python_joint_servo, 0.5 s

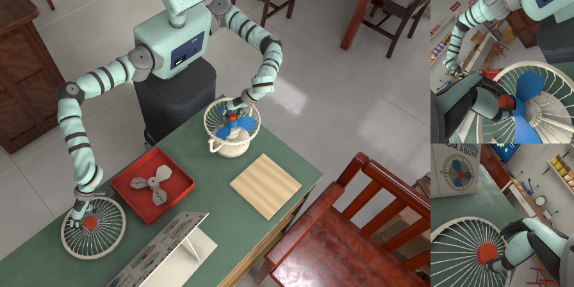R joints 82 110 -94 77 -122 66 -123, 413 -738 98, 0 0 -100, 22 -98 0, 58, tips 12 4 105, 18 74 106, 3 75 106. L joints 101 23 -56 67 147 -104 -26, 490 -89 179, 0 0 -100, 56 83 0, 23, tips 13 -22 105, 18 -58 105, 3 -58 105. Torso joints 175. Base. Camera 1000 -688 1230, -38 37 -85, 69 72 1
right.servo_j([1.436, 1.925, -1.648, 1.349, -2.132, 1.151, -2.146])
right.gripper.move(0.058)
right.move_thumb(0.012, 0.004, 0.105)
right.move_index(0.018, 0.074, 0.106)
right.move_middle(0.003, 0.075, 0.106)
left.servo_j([1.755, 0.405, -0.983, 1.165, 2.563, -1.810, -0.447])
left.gripper.move(0.023)
left.move_thumb(0.013, -0.022, 0.105)
left.move_index(0.018, -0.058, 0.105)
left.move_middle(0.003, -0.058, 0.105)
torso.move(0.175)
base.move(0.000, 0.000, 0.000)

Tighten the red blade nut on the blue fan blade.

right.servo_j([1.436, 1.926, -1.648, 1.350, -2.132, 1.150, -2.145])
left.servo_j([1.744, 0.563, -1.054, 1.479, 2.209, -1.414, 0.025])
left.gripper.move(0.033)
left.move_thumb(0.013, -0.016, 0.105)
left.move_index(0.018, -0.064, 0.106)
left.move_middle(0.003, -0.063, 0.105)
